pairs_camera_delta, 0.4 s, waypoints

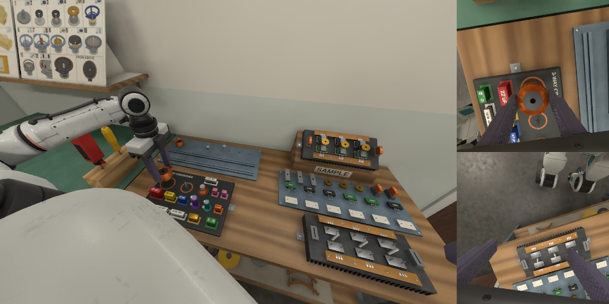R 364 166 171, 0 77 64, -75 -42 50, 128. L -233 71 544, 0 77 64, 26 -62 74, 55. Base. Head 41 40. Camera 472, 0 -77 -64

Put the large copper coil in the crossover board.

R: position x=+0 y=+0 z=+0 | L: position x=+0 y=+2 z=+2 grip=-10 | base forward=+0 left=+0 turn_left=+0.0
